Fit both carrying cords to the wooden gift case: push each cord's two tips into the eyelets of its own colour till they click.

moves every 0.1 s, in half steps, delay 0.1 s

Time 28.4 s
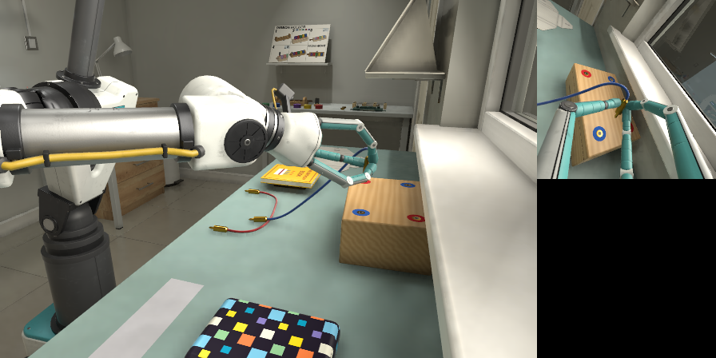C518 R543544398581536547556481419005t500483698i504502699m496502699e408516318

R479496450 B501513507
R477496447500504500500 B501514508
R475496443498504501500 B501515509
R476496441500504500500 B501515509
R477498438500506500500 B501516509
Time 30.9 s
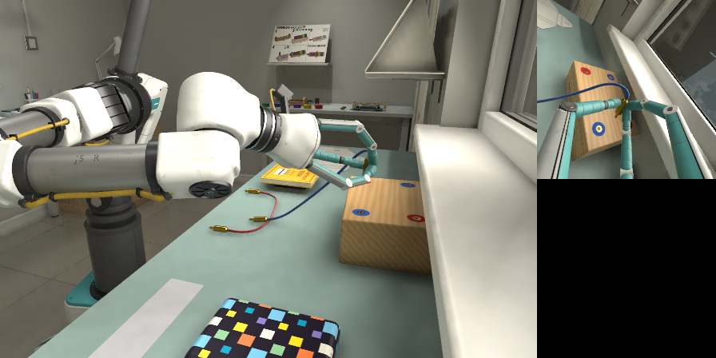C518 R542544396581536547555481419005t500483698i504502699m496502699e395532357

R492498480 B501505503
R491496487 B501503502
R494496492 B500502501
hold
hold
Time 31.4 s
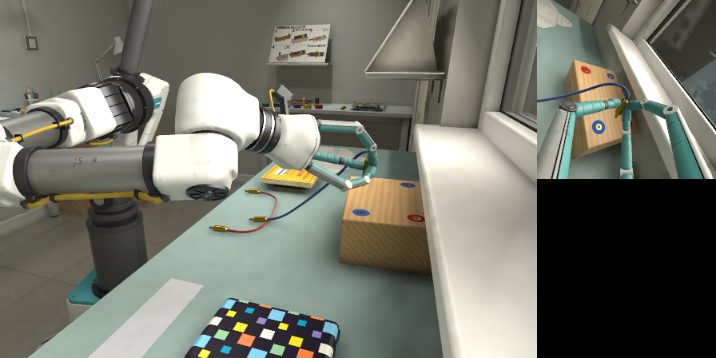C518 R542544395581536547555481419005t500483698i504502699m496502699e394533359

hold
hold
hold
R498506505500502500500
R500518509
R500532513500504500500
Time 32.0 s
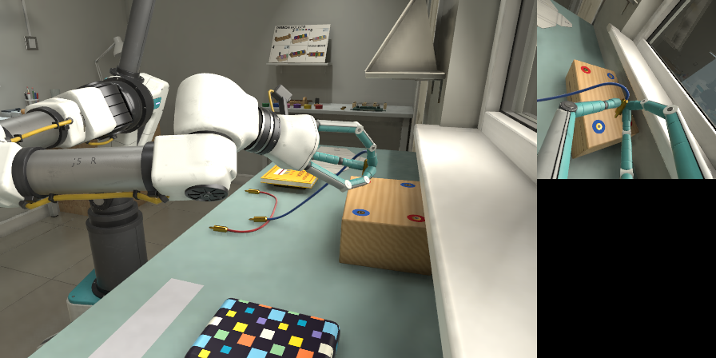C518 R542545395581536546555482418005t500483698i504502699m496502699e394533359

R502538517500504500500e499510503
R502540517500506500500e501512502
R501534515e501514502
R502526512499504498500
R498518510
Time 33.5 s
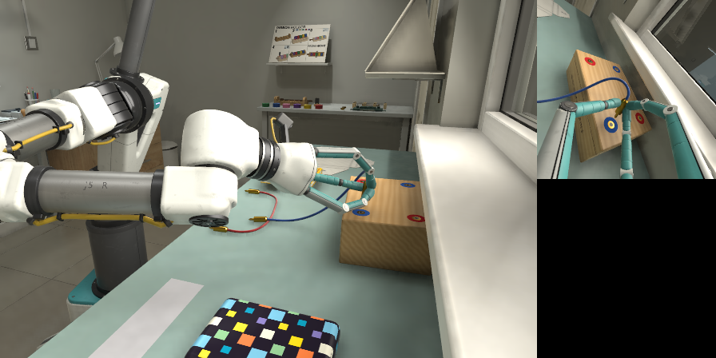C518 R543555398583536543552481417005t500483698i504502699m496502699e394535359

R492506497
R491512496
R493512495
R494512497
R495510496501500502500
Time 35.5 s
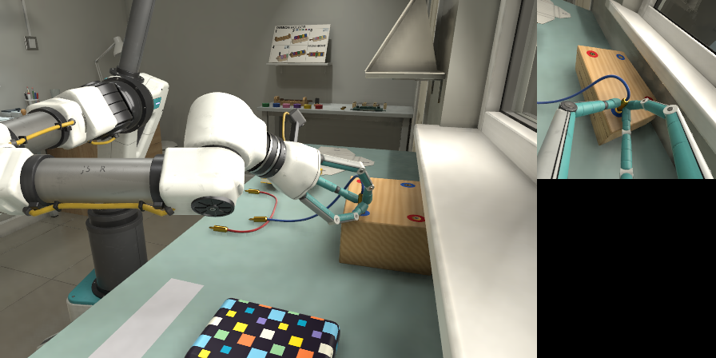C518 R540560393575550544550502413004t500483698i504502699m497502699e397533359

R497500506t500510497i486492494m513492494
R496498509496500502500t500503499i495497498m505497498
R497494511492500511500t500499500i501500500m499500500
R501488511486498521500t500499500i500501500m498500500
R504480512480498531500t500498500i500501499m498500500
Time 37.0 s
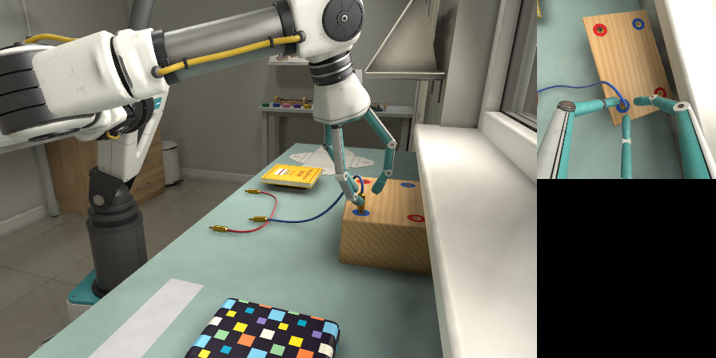C518 R541555396527595516549501413029t500479699i518510699m482510699e436508365

R506482512474500541500
R506482512475500538500
R506484511478500532500
R504488507484500522500
hold
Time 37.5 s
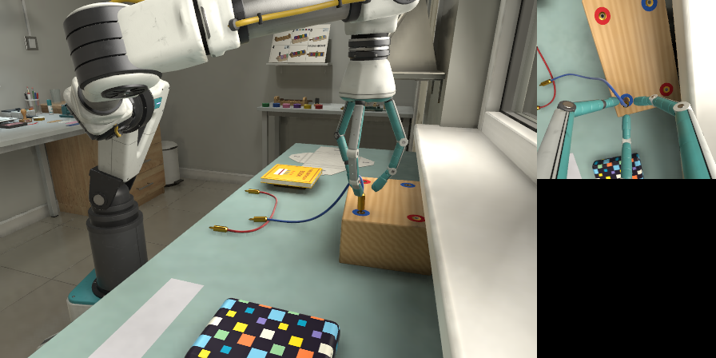C518 R541552397502600501549500413029t500479699i518510699m482510699e453498376

hold
hold
hold
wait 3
R498500501
hold
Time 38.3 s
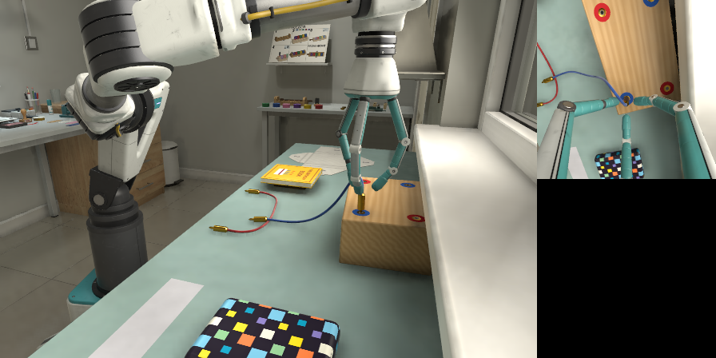C518 R541552396500600500549500413029t500479699i518510699m482510699e455497377

hold
Rt500504500i496498500m504498500
hold
Rt500504500i496498500m504498500
Rt500504500i496497500m504498500
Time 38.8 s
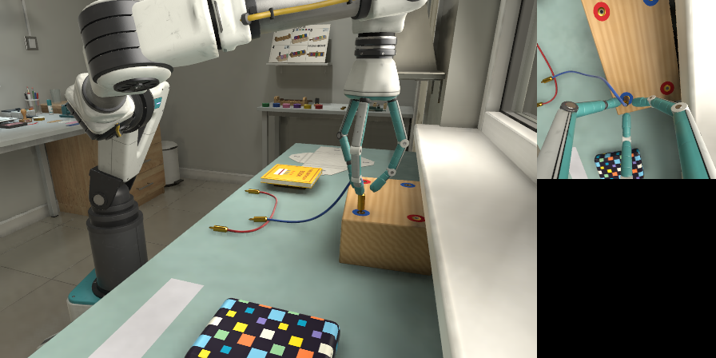C518 R541553396500600500549500413020t500483699i514508699m486508699e455497377

Rt500504500i496497500m504498500
Rt500504500i496498500m504498500
Rt500504500i496498500m504498500
Rt500504500i496498500m504498500
Rt500504500i496498500m504497500
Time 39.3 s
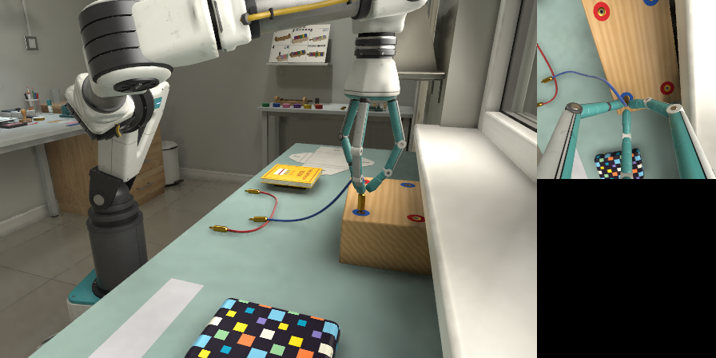C518 R541553396500600500549500413006t500490699i508505699m492505699e455497377

Rt500505500i496497500m504497500
Rt500505500i495497500m504497500
Rt500506500i495496500m505497500
R497496504t500507499i494496499
R496496505t500503499i498498499m507496499
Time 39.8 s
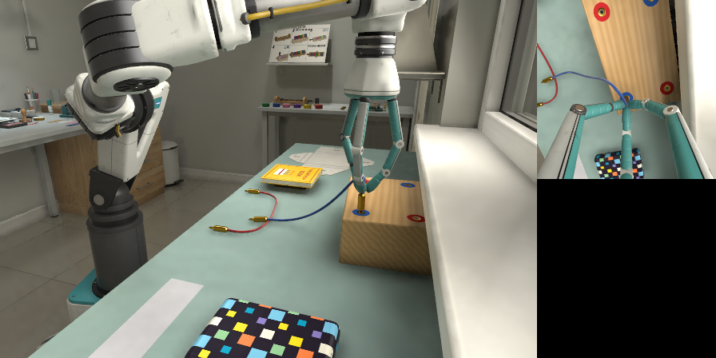C518 R541552396500600500549500413002t500492701i507505701m495503701e455497377

R494500505t500510496i489493495m510494495
R496504505t500519492i478486489m521488489
R496510502t500528488i467480482m531482482
R498518501t500529487i465479481m533481481
R498524501
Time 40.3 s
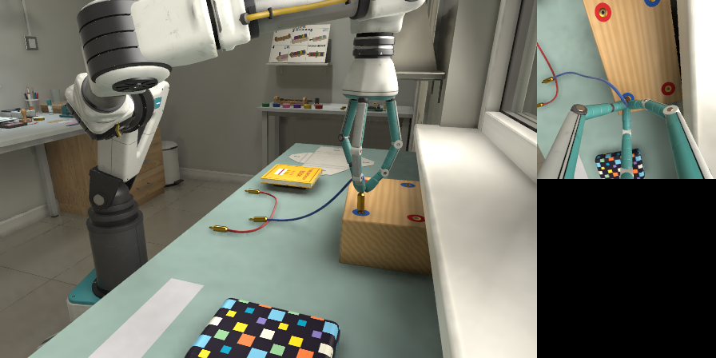C518 R540553397500600500549500413000t500495700i506504700m496502700e454497377

R499526498
R499526498
R499524498
R499520498
R499514498
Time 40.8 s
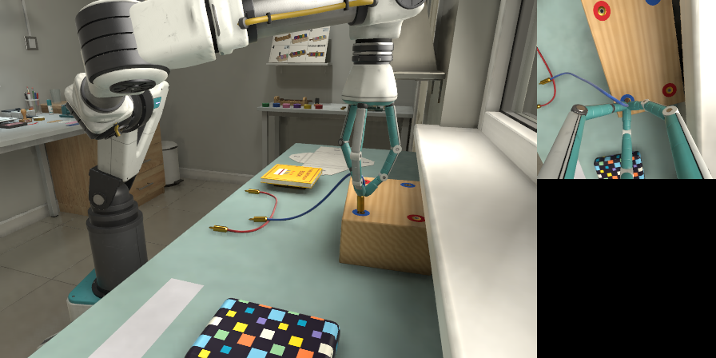C518 R541555397501600500549499413000t500496699i504504700m497502699e454498377

hold
R497508499
hold
hold
hold
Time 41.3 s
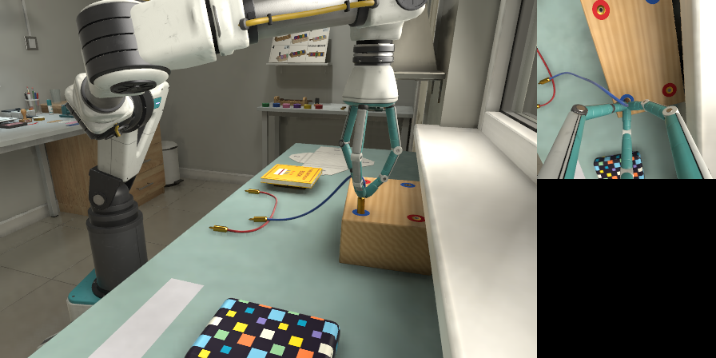C518 R541555397501600500549500413000t500496699i504504700m497502699e454498377

hold
R497502499t500523490i472481484m528483485
R497496499t500518493i477485488m522487489
R497492499t500515495i481487491m518489492
Rt500512496i485489493m515491494
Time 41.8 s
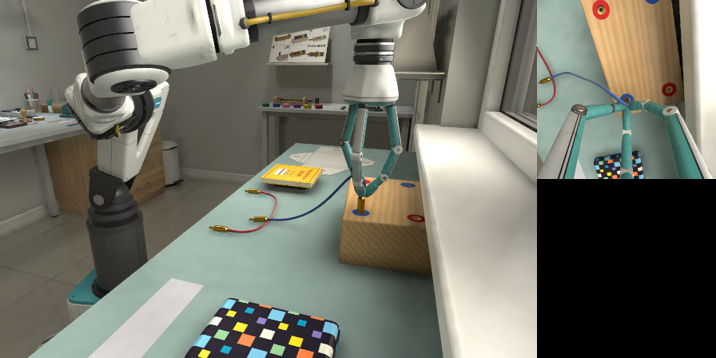C518 R541555396500600500549500413000t500495700i504504700m497502700e454498377

R496494502t500511496i487490494m513492495
Rt500510496i488491494m511493495
Rt500509497i489492495m510494496
Rt500508497i490492495m509494496
Ri490492496m508494497
Rt500507498i491493496m508495497
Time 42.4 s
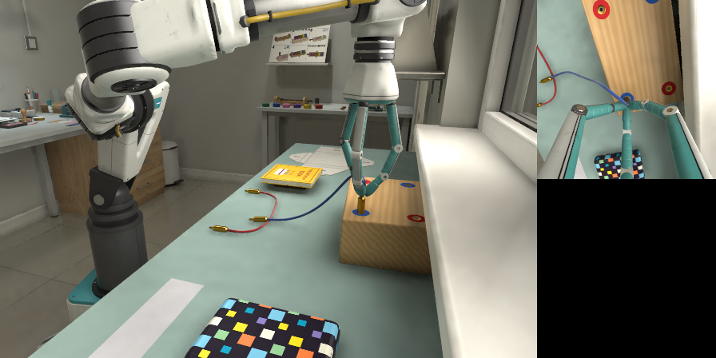C518 R540554396500600500549500413000t500495700i505505701m497503700e454497377

hold
Rm508495497
hold
hold
Rm507495497
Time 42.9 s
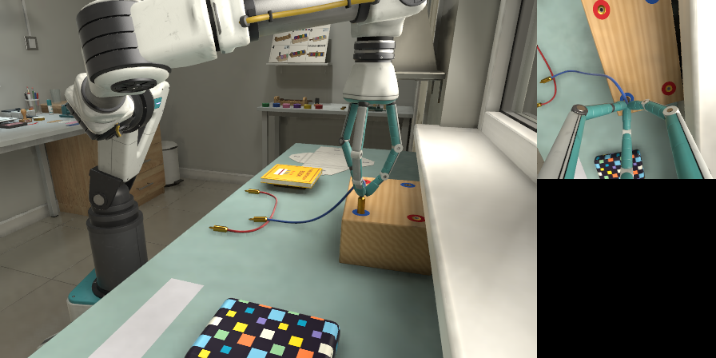C518 R540554396500600500549500413000t500494700i505505701m496503700e454497377

Ri492493496
Rt500506498
Rt500501498i497496497m501499498
Rt500491499i506502498m492504499
Rt500486500i512505499m487507500
Rt500487500i512505499m488507500
Rt500494500i507503500
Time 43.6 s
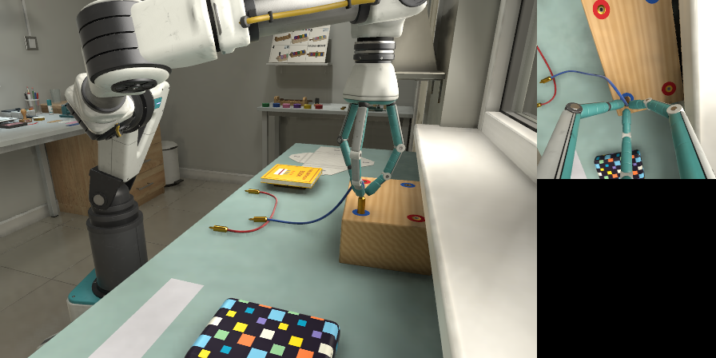C518 R541554396500600500549500413014t500485699i511507699m489506699e454497377

hold
hold
R499500503
R499508503e504514495
R496518502e505520497
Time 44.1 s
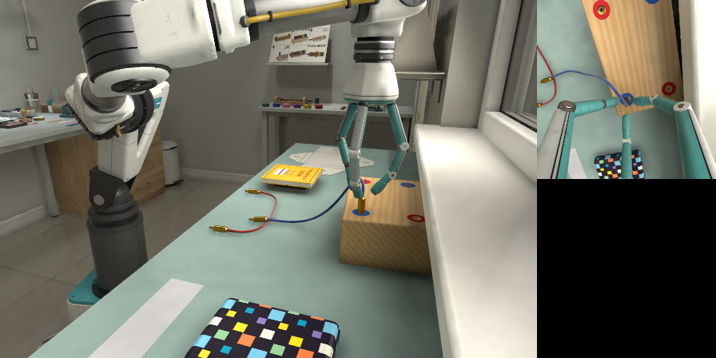C518 R541554396500600500549500413028t500479699i518510699m482510699e454498377

R496526502
R496528502
R497524504
R498518501
R498510501
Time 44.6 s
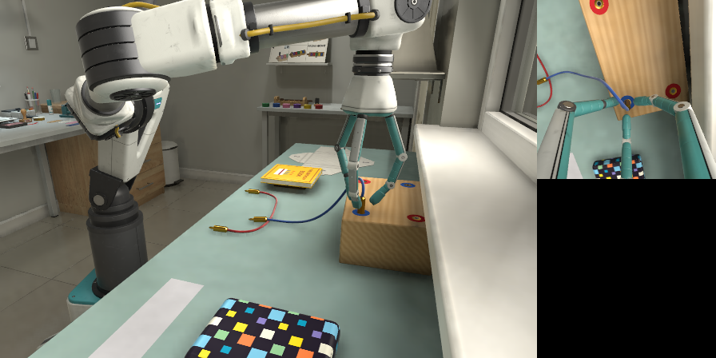C518 R540559396500600500549500413028t500479699i518510699m482510699e454500376

hold
hold
hold
Rt500503500i498499500m502499500
Rt500505500i496498500m504498500
hold
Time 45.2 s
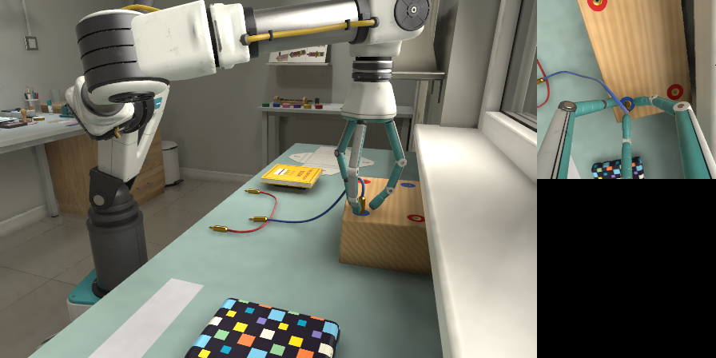C518 R540561396500600500549500413024t500482699i516509699m484509699e454501375

Rt500505500i497498500m504498500
Rt500505500i497498500m504498500
Rt500505500i497498500m504498500
Rt500504500i497498500m504498500
Rt500503500i497498500m503498500
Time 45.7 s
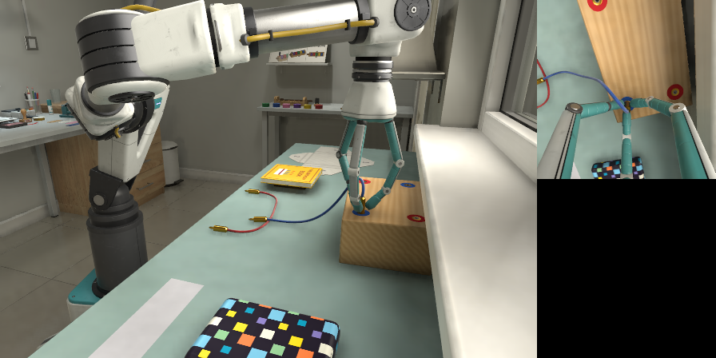C518 R540561396500600500549500413011t500489700i511506699m490506699e454501375

R499498503t500499500i496498500
Rt500509497i489494496m511494496
Rt500524490i473484486m528484486
Rt500535482i459477474m542476473
Rt500532484i461477476m539477475
Rt500529486i462478477m537478477
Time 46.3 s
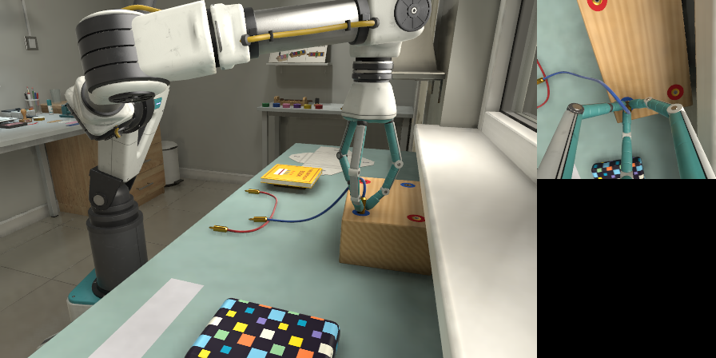C518 R540561396500600500549500413005t500493698i509506699m493505698e454501375

Rt500532484i457475472m541476473
R496496502t500525489i466480480m533481481
R491498500t500524490i467481482m531482483
R486498498t500526488i465479479m534480480
R479498495i464479479
R474498493t500527488i462478478m535479479
R469498489t500530485i456475472m539476474
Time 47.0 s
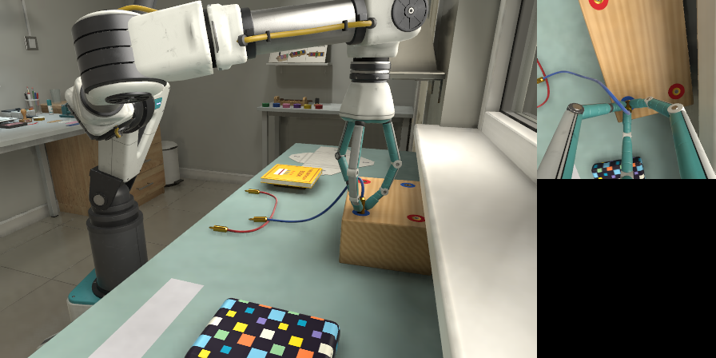C518 R539561396501600500550499413005t500494698i511506699m495505698e452501374

R465498489t500534482i450473467m542474470
R464498487t500534483m541475472
R464498487i451475469m541475472
R466498486
R469498489
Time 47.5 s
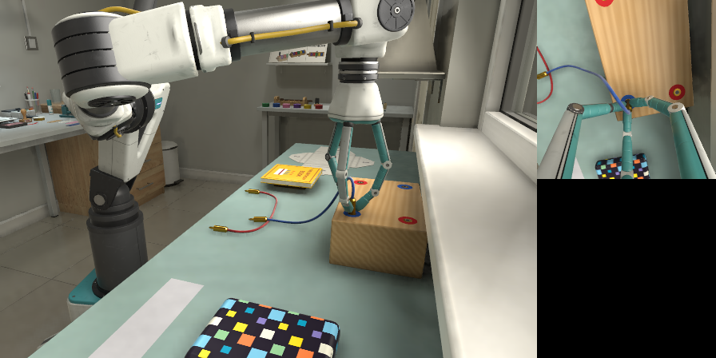C518 R534561394501600500549499413004t500494697i512505699m496504698e447502371

R475498491
hold
Ri450475468m542476471
R492498497
hold
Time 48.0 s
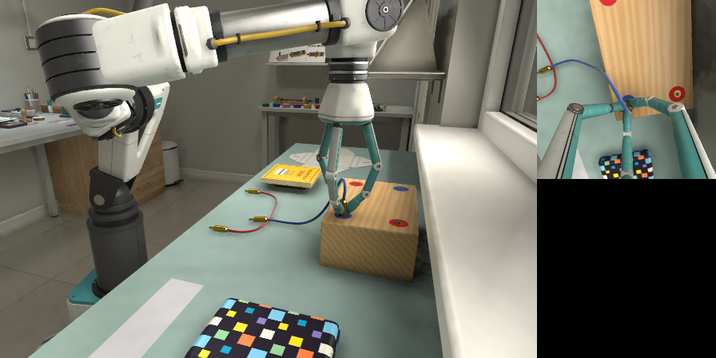C518 R531561393501600500549500413004t500494697i512505699m496504698e444502370

hold
Rt501524489i462482480m531482482
Rt500507497i488494496m509494496
Rt500499500i500500501m499500500
Rt500499500i501500500m499501500
R496498500t500499500i500501500m498501500
Rt500498500i500501499m498501500
Rt500493500i503503499m492504500
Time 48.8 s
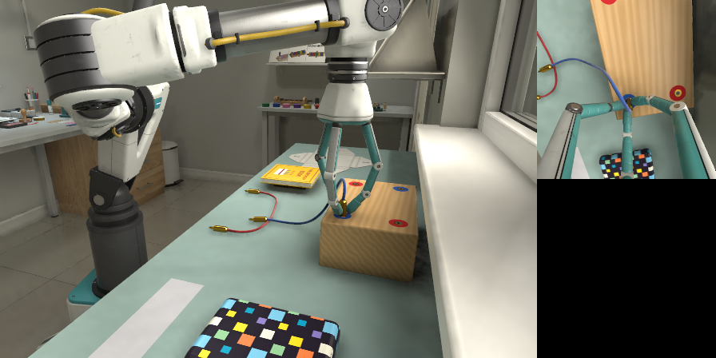C518 R531561392500600500549500413011t500491698i516507700m493506698e444502370

Rt500490501i504505499m491504501
Rm492503501
Rt500496501i500501500m496502501
R497492504t500498501m498501500
R500480504
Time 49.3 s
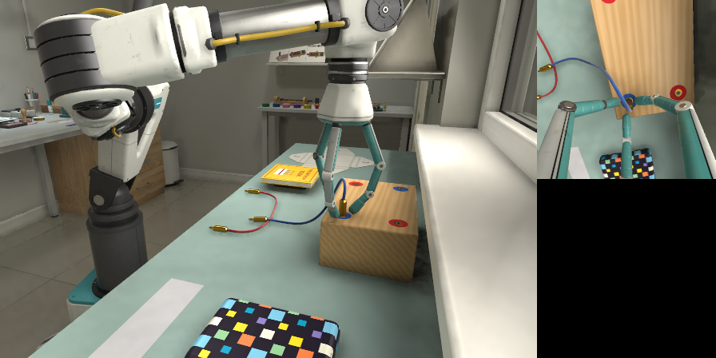C518 R530561392500600500549500413028t500480699i519511699m483510699e445502370

R501464506m499500500
R502454508e511492508
R502452508
R501466506
hold
